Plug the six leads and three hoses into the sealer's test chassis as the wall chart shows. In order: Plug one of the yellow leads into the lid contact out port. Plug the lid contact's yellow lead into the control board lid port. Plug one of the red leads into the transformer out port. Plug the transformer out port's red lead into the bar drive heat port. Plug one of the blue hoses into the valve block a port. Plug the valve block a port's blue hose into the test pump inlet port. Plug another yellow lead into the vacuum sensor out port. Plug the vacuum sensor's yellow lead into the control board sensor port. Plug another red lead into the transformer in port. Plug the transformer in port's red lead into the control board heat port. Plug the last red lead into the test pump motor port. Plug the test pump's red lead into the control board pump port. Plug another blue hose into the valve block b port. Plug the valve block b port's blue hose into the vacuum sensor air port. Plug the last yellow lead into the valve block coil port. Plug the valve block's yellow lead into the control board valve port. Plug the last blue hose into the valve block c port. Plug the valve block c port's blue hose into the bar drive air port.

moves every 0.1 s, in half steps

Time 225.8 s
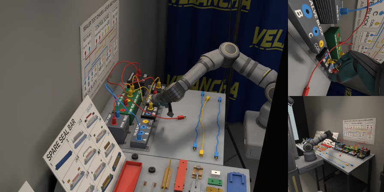C526 R526719662535571561414500550012t512522604i513557605m506537562e591660670

R536514539502554499500e492484469
R536514539500554500500e495484470
R536514539500554500500e495490477
R536514539500552500500e496494482
R538518540500552500500e495498485
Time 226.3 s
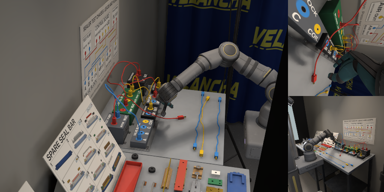C526 R533722669554571545436500577012t512522604i513557605m506537562e590658665

R541526541500548500500e495500491
R541536541500544500500e496504493
R540546538500538500500e495508497
R537552536500530500500e495512504
R528546529500522500500
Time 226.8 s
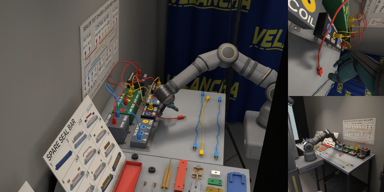C526 R541729676564571530458500591012t512522604i513557605m506537562e589659664

R521534520500514500500
R513522513
hold
hold
hold
R501500502
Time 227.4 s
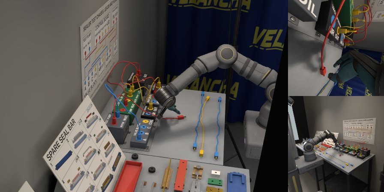C526 R543733677565571527462500593012t512522604i513557605m506537562e589660665

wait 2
R503506503
R508514504499502503500
R515528508
R520538508
R520540508499500503500
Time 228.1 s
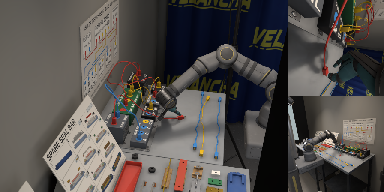C526 R545736678565571526463500593012t512522604i513557605m506537562e589661666

R517538507t500502500i500497500
R513528506t500504500i500495500
R508520504
R503512503t500503500i500495500
Rt500503500i501495500
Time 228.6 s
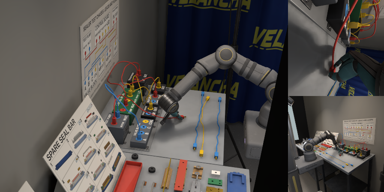C526 R547742679564572526463500593006t513526604i513552605m506537562e589662667

Ri501495500
Ri501496499
Rt501511496i502488495m500500498
Rt502519493i503481491m500500497
Rt503522491i504480490
